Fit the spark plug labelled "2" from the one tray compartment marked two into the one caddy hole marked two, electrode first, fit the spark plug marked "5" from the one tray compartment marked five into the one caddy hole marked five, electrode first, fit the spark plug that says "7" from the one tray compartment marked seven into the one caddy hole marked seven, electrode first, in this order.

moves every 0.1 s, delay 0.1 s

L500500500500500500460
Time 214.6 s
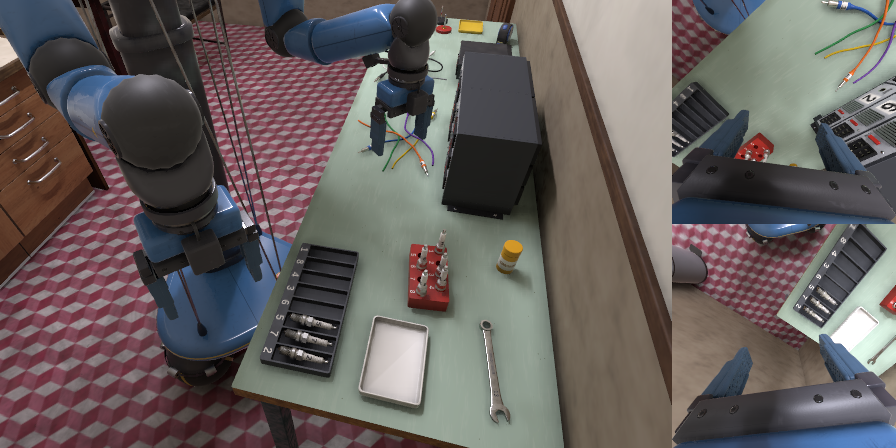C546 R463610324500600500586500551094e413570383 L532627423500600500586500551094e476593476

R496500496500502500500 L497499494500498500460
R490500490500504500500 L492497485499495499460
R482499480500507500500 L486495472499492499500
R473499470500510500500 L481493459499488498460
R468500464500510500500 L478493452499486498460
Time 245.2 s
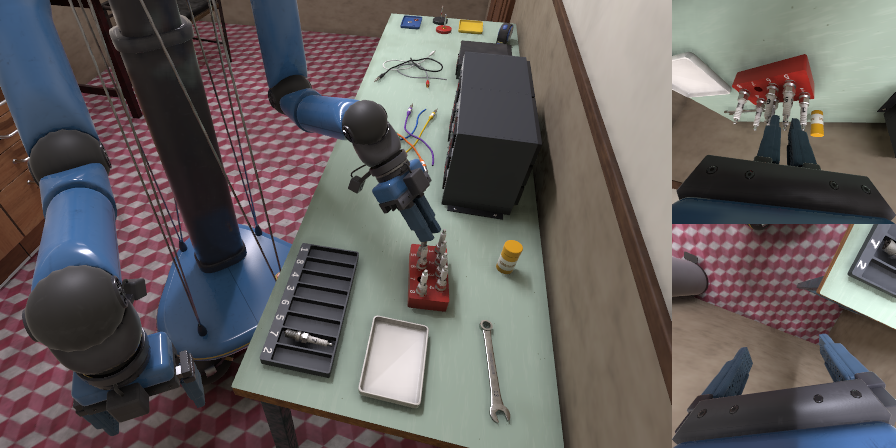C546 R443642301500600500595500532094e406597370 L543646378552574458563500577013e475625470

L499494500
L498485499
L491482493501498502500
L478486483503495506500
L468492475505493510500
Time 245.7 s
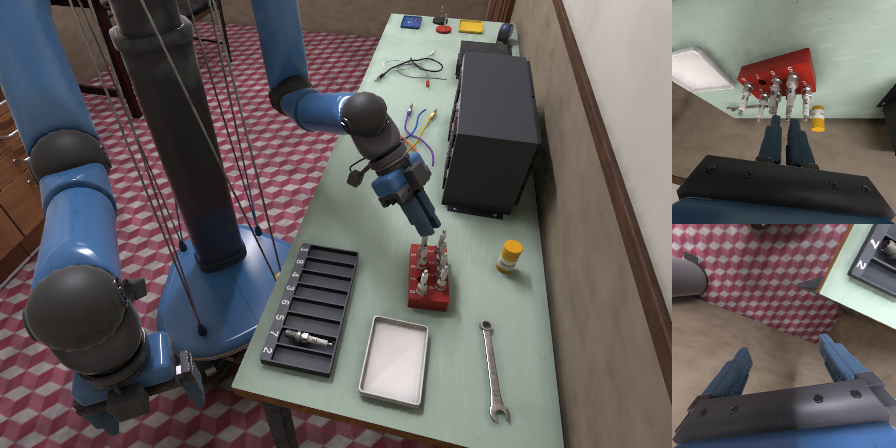C546 R443642301500600500595500532094e406597370 L542641377552575459562500578013e476624467

L463499471506491512500
L460504470506490512500
L460504470506490512500
L460504470506490512500
L460503470505490512500
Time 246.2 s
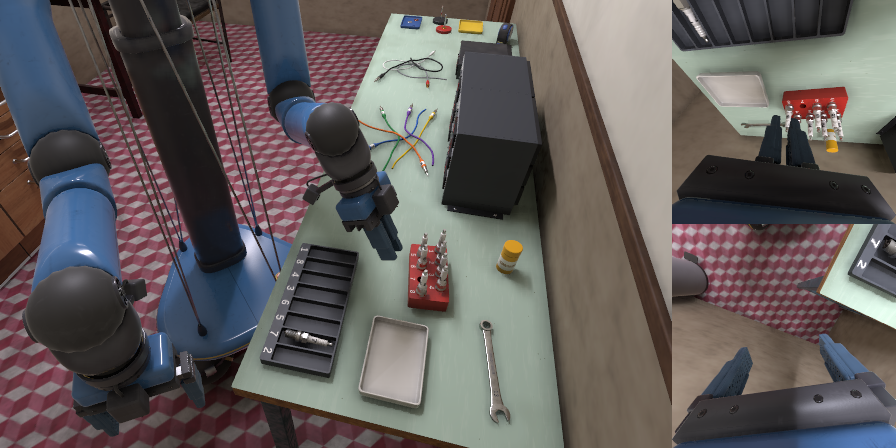C546 R443642301500600500595500532094e406597370 L521640362540588475548503588013e477618448

L459505470505491513500
L459507470505491513500
L461512471505491512500
L463518472505492511500
L470519477504493509500
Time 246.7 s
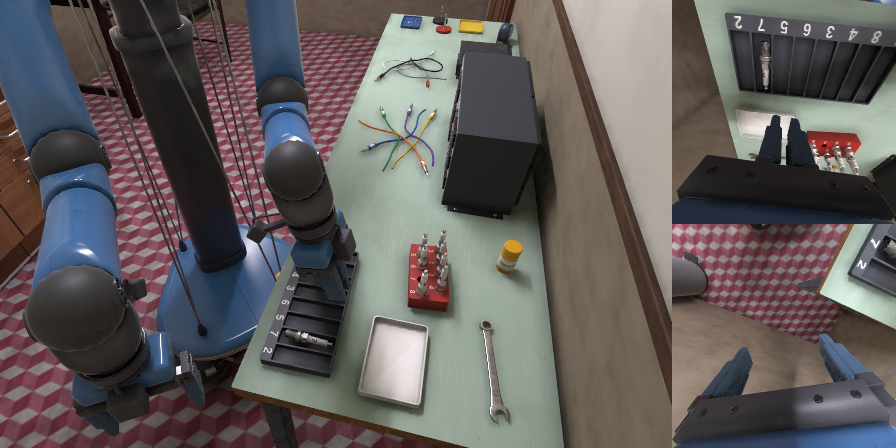C546 R443642301500600500595500532094e406597370 L499644345522597491530502595013e475606427

L479516484502495506500
L489510491501498503500
L495504497
L499500500499500501500
hold
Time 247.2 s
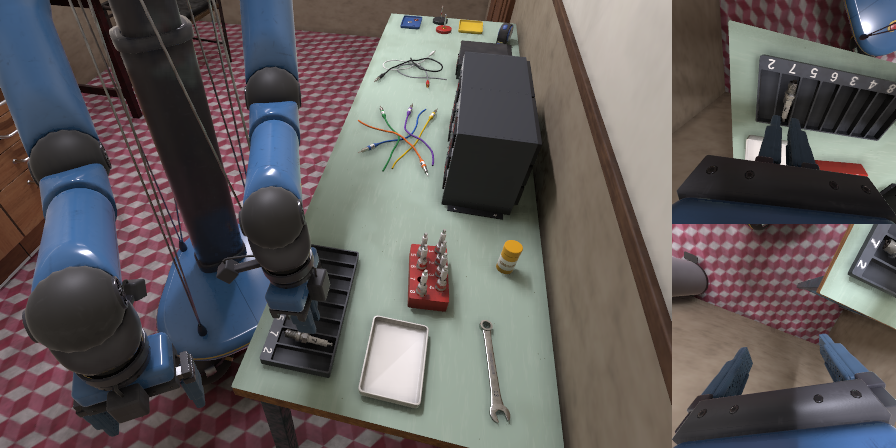C546 R443642301500600500595500532094e406597370 L489652337514599498522499597013e473598418

L501500500
L497503501500501500487
L492507503
L485513505
L480518508500501499500
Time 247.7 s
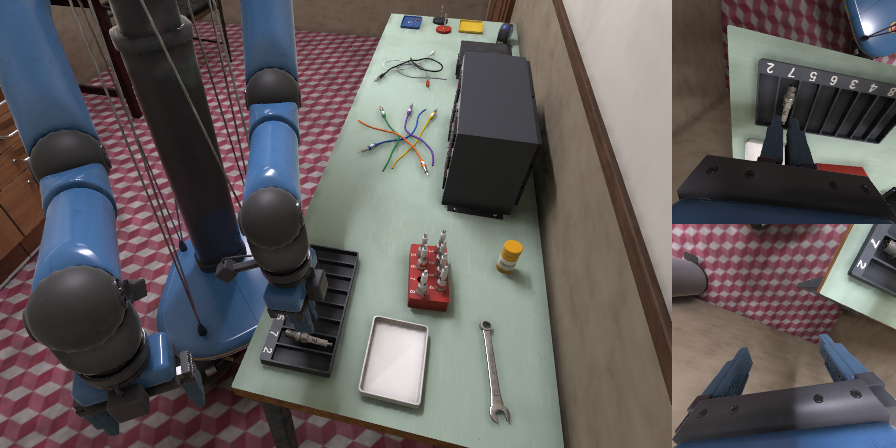C546 R443642301500600500595500532094e406597370 L487653338513599497523500597003e473599419

L480520508
L486519505499501500500
L493515503
L497510501
L500506501
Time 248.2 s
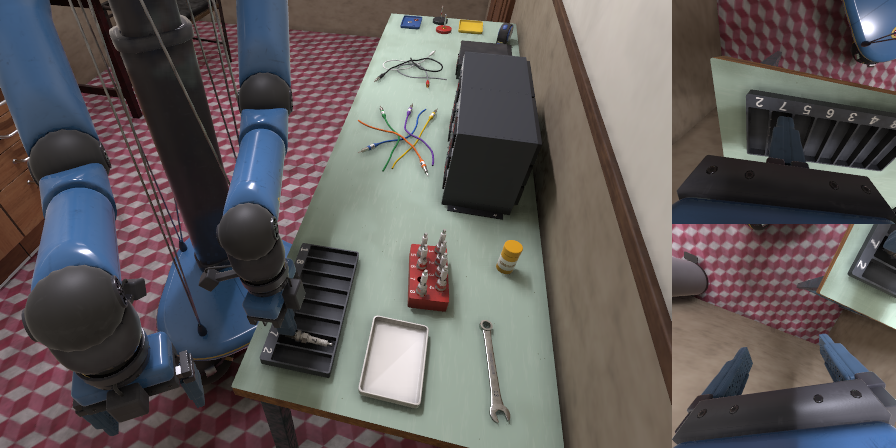C546 R443642301500600500595500532094e406597370 L479663341514599496524501597000e469603423

hold
L502501500
L505501499
L507501499
L507501498
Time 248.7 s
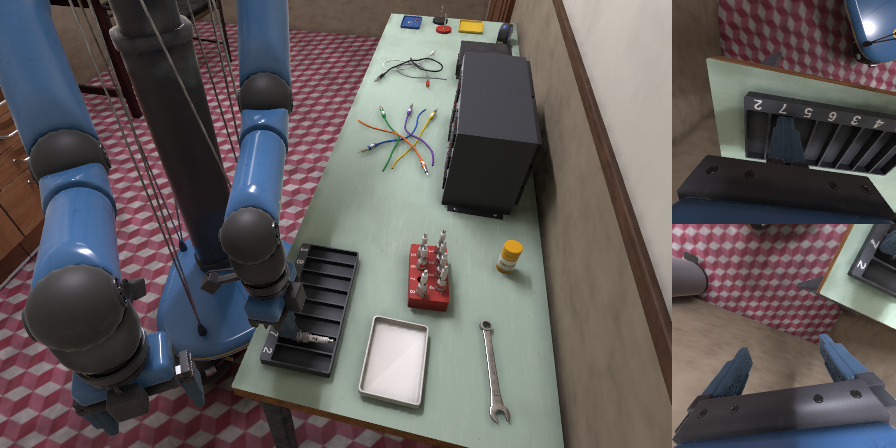C546 R443642301500600500595500532094e406597370 L480664341514599496524501597000e469602423

L506499499
L503496500
L505493499
L511490497501500501500
L519491495501500503500
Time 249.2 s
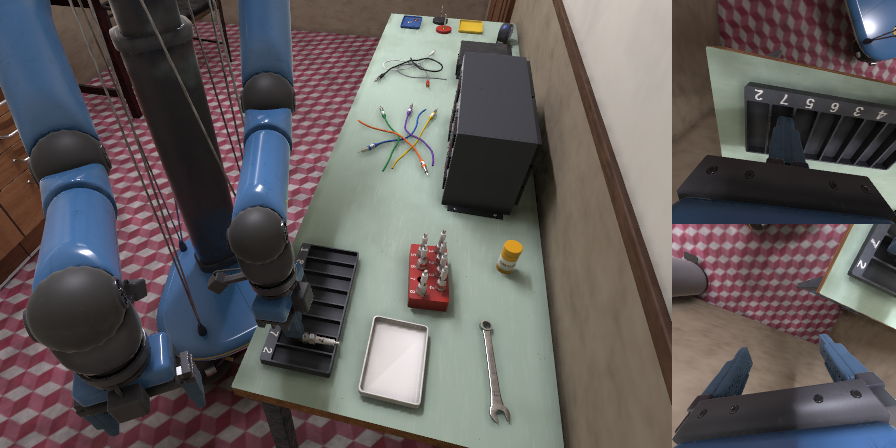C546 R443642301500600500595500532094e406597370 L483663340513599496524500597000e471602422

L526496493501500505500
L531500493501500506500
L532501493501500507500
L528501494501500506500
L520500495501500504500
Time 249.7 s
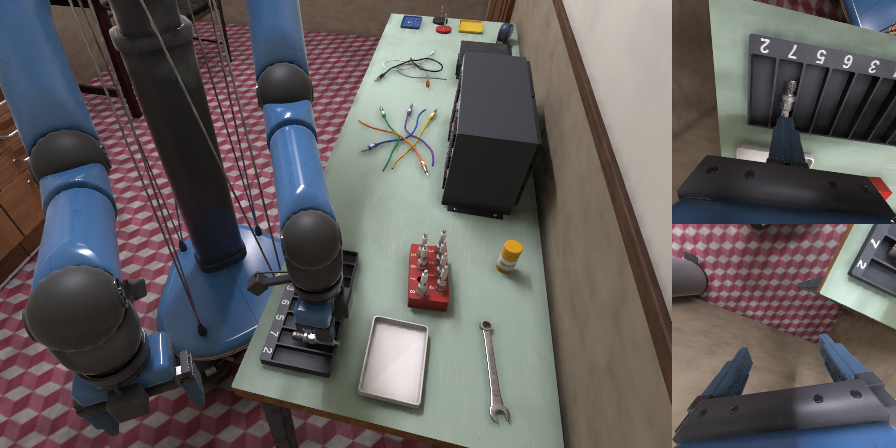C546 R443642301500600500595500532094e406597370 L497662337504600498524501597000e480594416

L511500497501500502500
L504499499
hold
hold
hold
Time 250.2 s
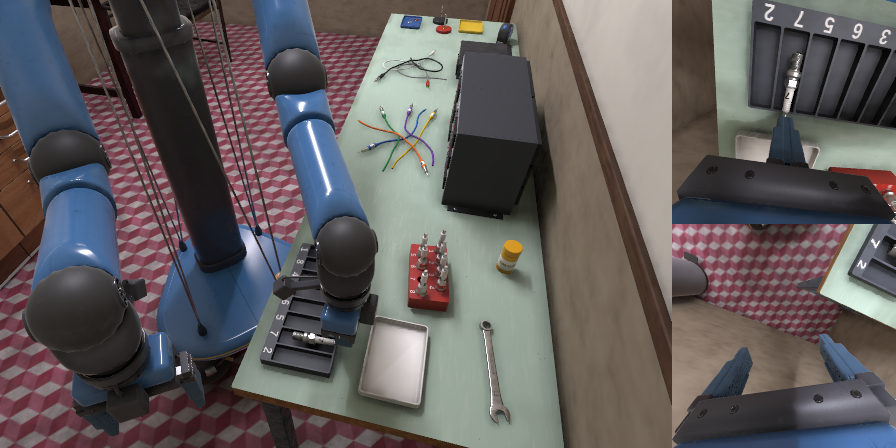C546 R443642301500600500595500532094e406597370 L503662335500600500524500597000e485587411

L500500500500500500516
hold
hold
hold
hold
hold
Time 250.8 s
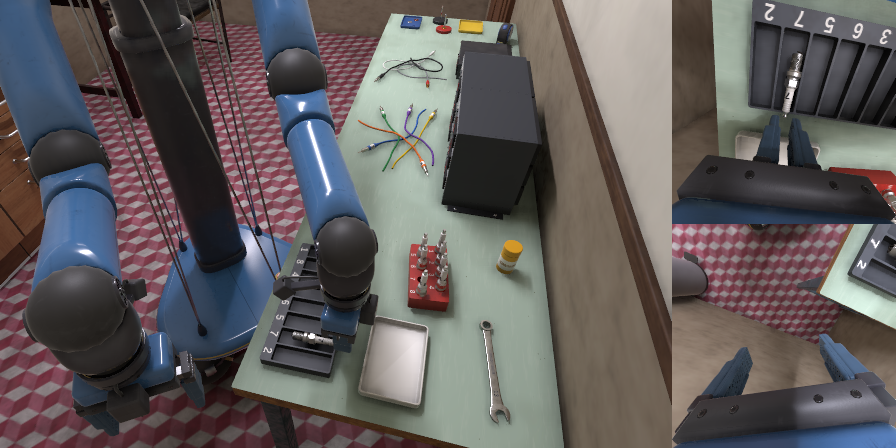C546 R443642301500600500595500532094e406597370 L503662335500600500524500597016e485587411

L500501500
L500505500500501500500
L500507499500502500500
L500507500
L500504500
hold
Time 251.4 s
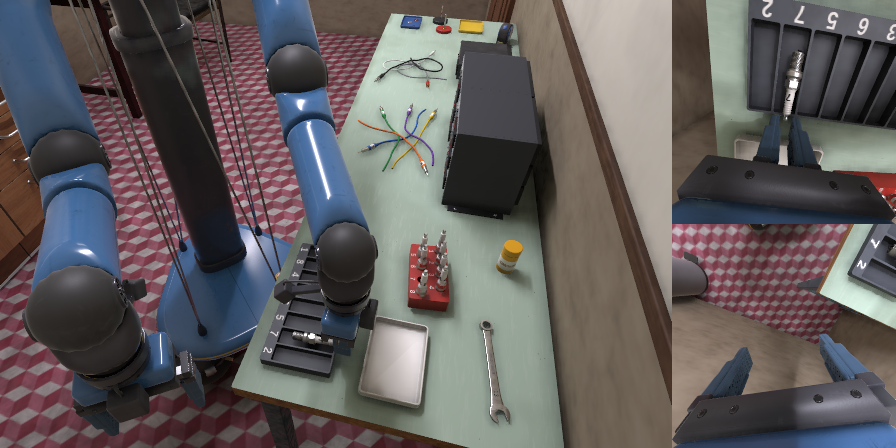C546 R443642301500600500595500532094e406597370 L503664335500600500526500597016e485584410

L500500500
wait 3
L500499500500500500497
L500499500500500500496
hold
L500500500500500500497
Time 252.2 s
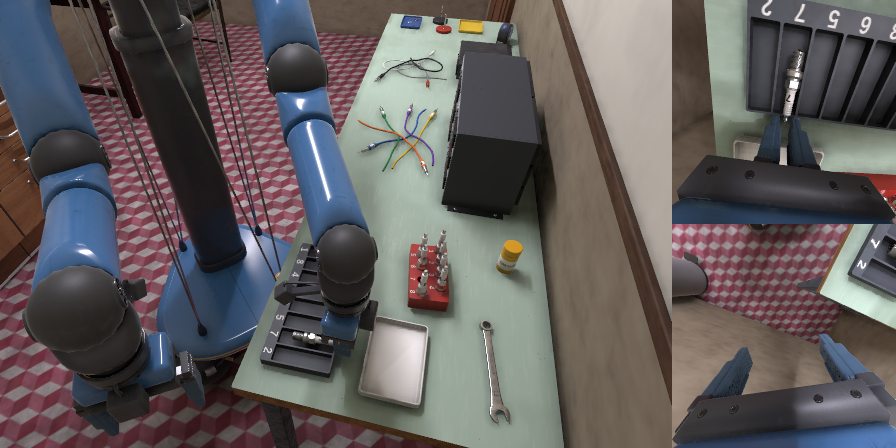C546 R443642301500600500595500532094e406597370 L503665335500600500526500597012e485584409

hold
L500500501500500500497
hold
hold
hold
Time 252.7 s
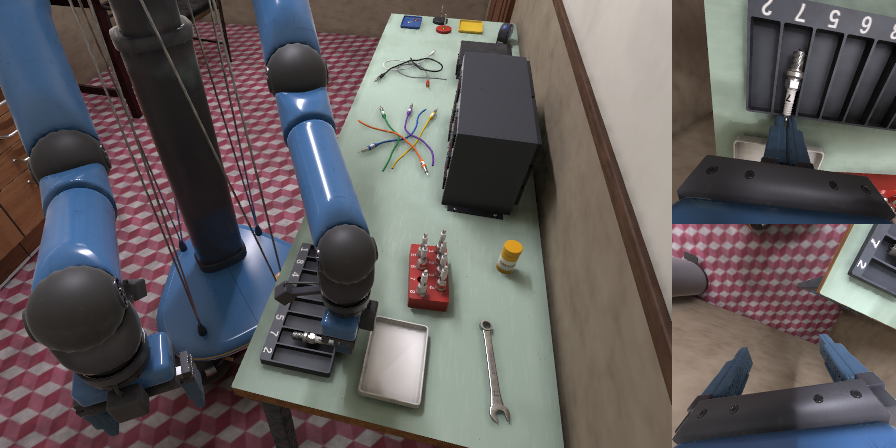C546 R443642301500600500595500532094e406597370 L503665335500600500526500597005e485584410

hold
L500500500500500500509
L499498500
L499493500
L499486500
L497477501499500498500
L496470502499500497509
L496467502499500496500
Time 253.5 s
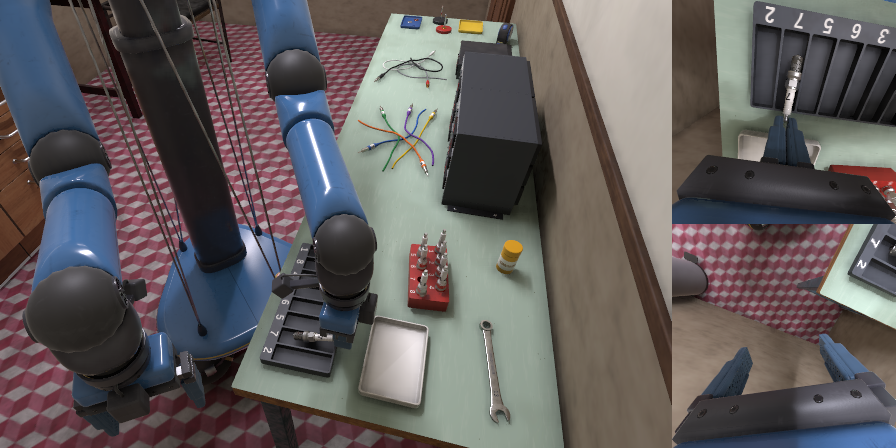C546 R443642301500600500595500532094e406597370 L503659335501600499526501597006e484589412

L497464502499500495500
L502459504499500492500
L508454507498500489500
L514451510497500486500
L520453514496500484500
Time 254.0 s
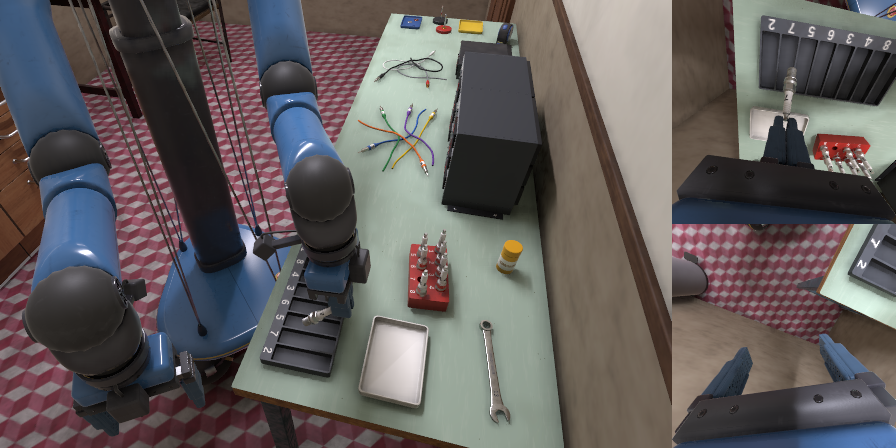C546 R443642301500600500595500532094e406597370 L503638337514599495526501597006e480595417

L530466522496500484500
L540480529497500485500
L545491533497499485500
L546498534497499486500
L546501534497500487500
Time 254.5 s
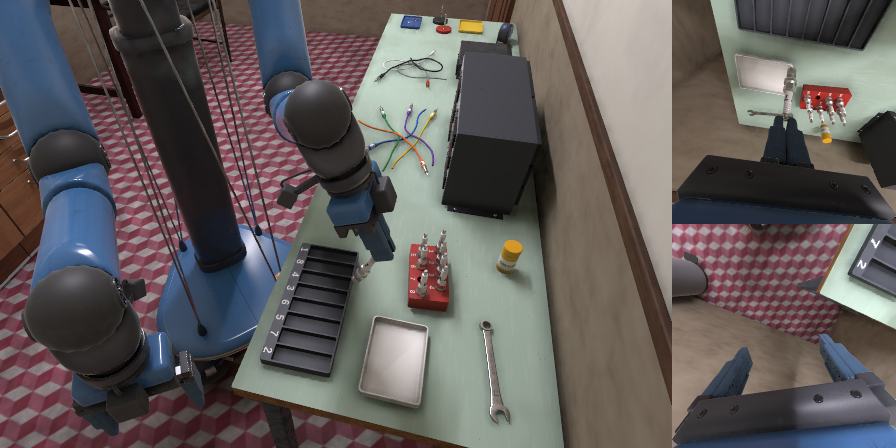C546 R443642301500600500595500532094e406597370 L520622349541590488526501597006e480604426

L543500533497500487500
L533499526498500489500
L522499518499500493500
L512500509499500496500
hold
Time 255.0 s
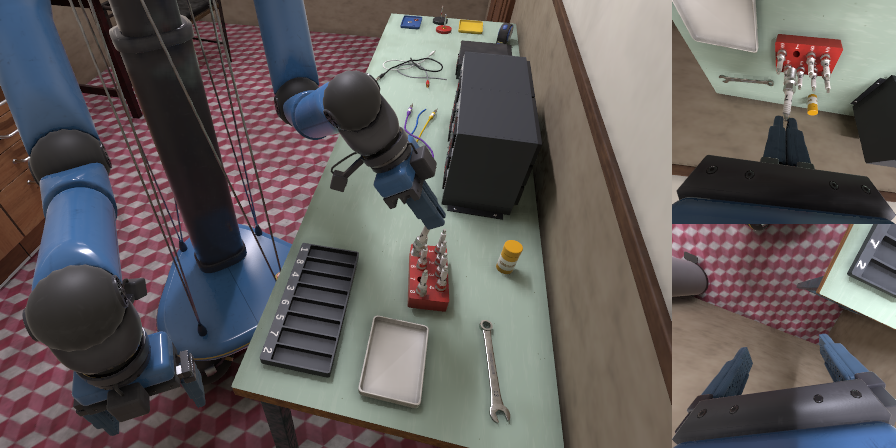C546 R443642301500600500595500532094e406597370 L540622365558580484526500596006e483613440

hold
hold
L499502500499500495490
L499506500498500489500
L499516500498500490500
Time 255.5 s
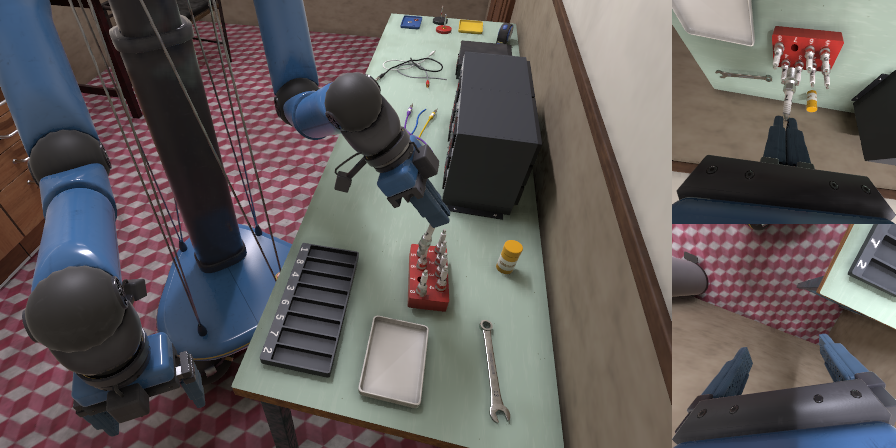C546 R443642301500600500595500532094e406597370 L541622365562577483526500596006e482614442

L499526500498500493500
L500532500
L500531500
L500522500
L499514501
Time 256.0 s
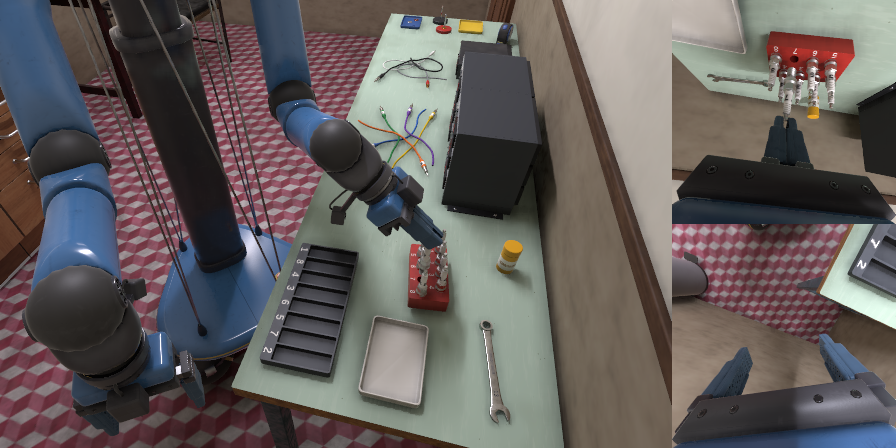C546 R443642301500600500595500532094e406597370 L541636365570569481526500597005e478618449

L499508501
L499506501
L500503500
hold
hold
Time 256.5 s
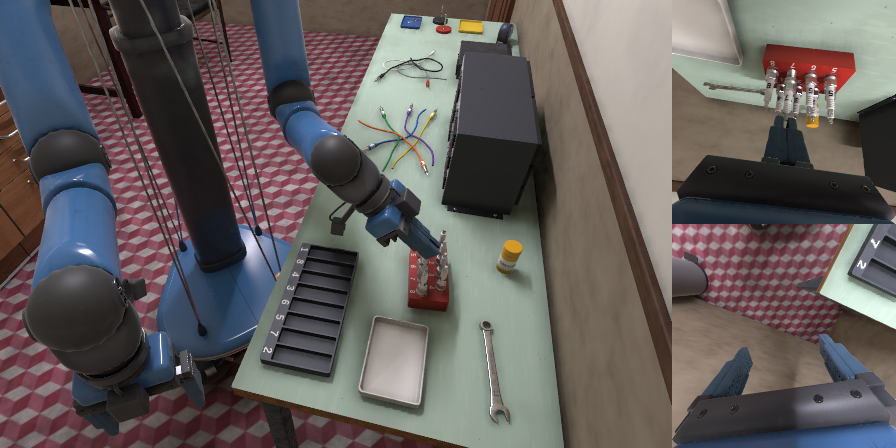C546 R443642301500600500595500532094e406597370 L541641365570569481526500597005e477619450

hold
L500503500
L500507500
L500508500
L499508500
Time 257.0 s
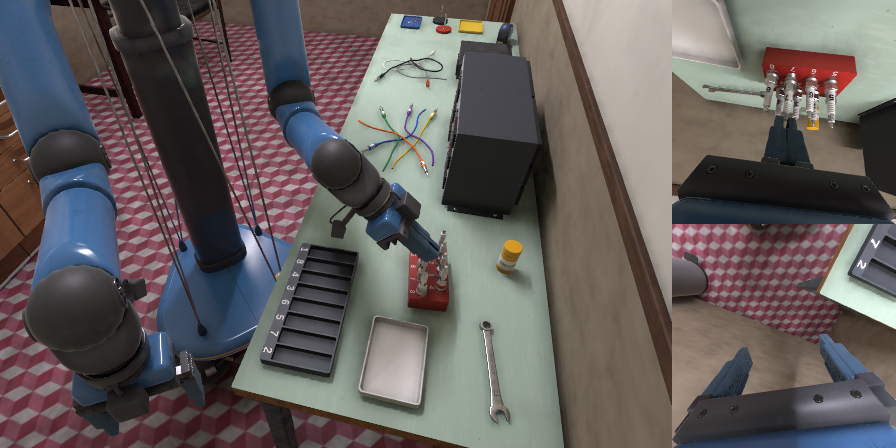C546 R443642301500600500595500532094e406597370 L541643365570569481526500596005e477619451

hold
hold
L500500500
hold
L500501500500500500511
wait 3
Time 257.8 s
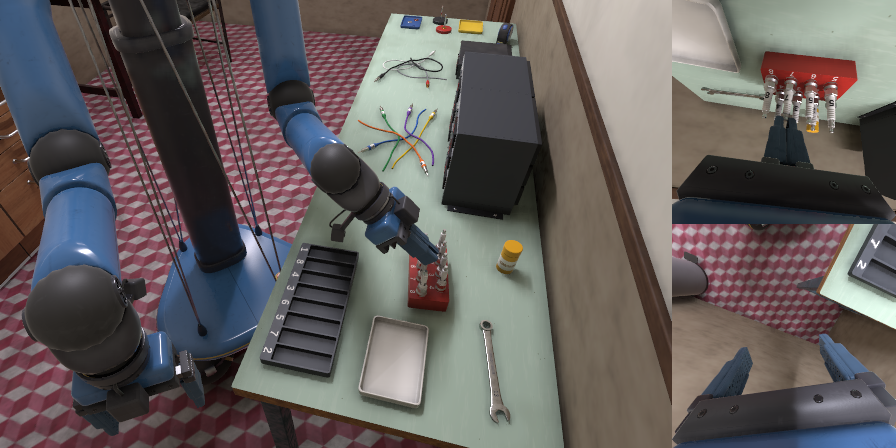C546 R443642301500600500595500532094e406597370 L541645365570569481526499597005e477619451

L500500500
hold
L500497501
L500489501
L499479502
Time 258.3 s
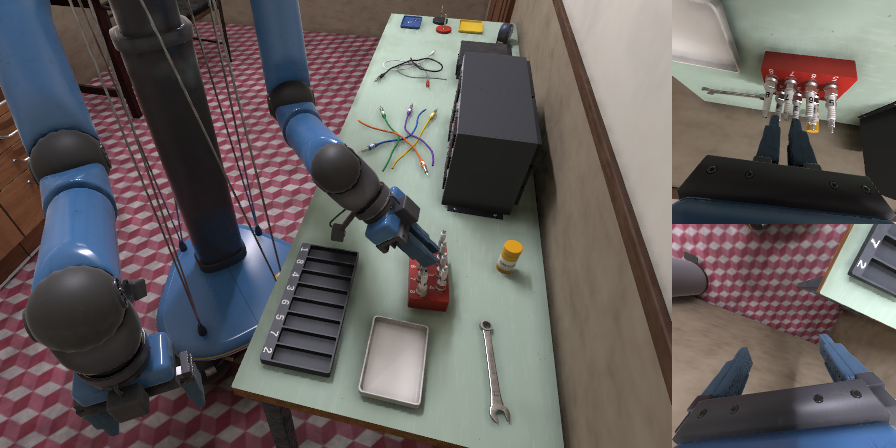C546 R443642301500600500595500532094e406597370 L541644365570569481526499597016e477619451

L494469509
L490463516
L490468518
L492478514
L496489508
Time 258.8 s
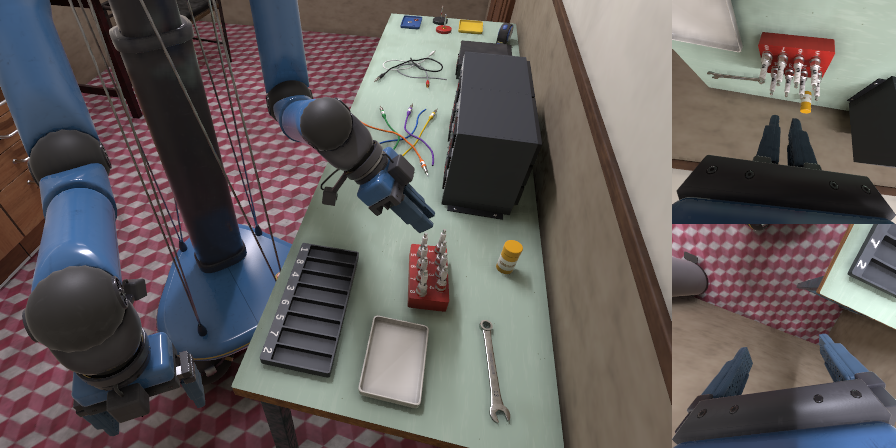C546 R443642301500600500595500532094e406597370 L537628371570569481526500596016e476620452

L499496502
hold
L500500500
hold
hold
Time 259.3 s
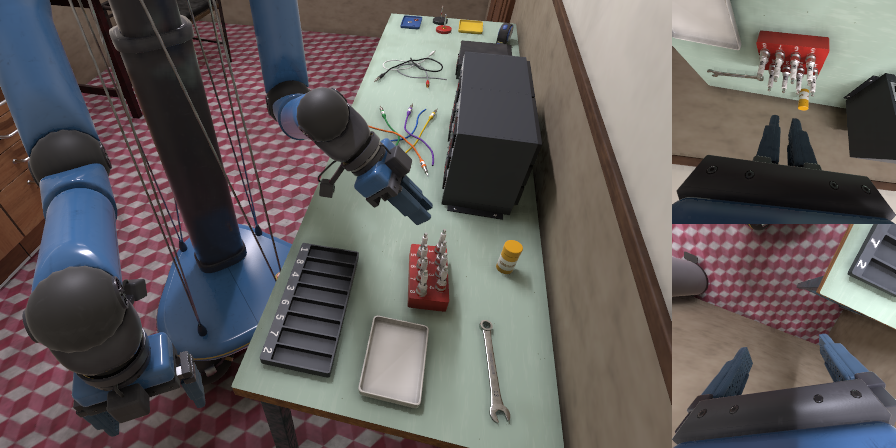C546 R443642301500600500595500532094e406597370 L537626372570569481526499597016e476620453

hold
hold
hold
hold
hold
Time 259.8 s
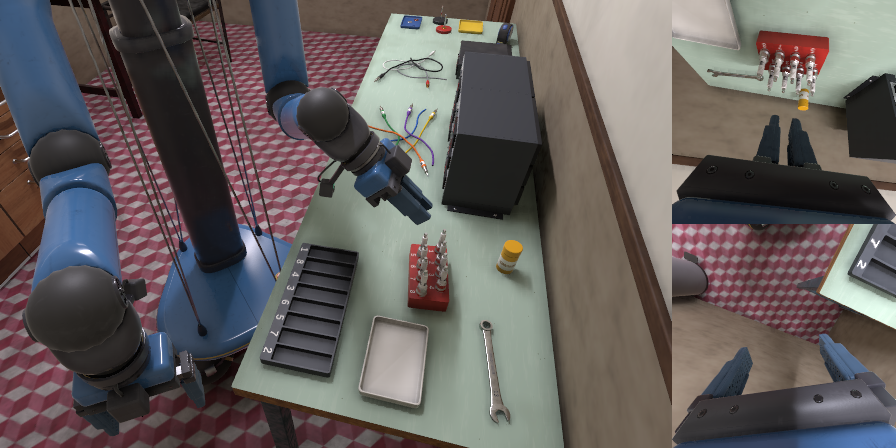C546 R443642301500600500595500532094e406597370 L537626372570569481526499597016e476620453

done
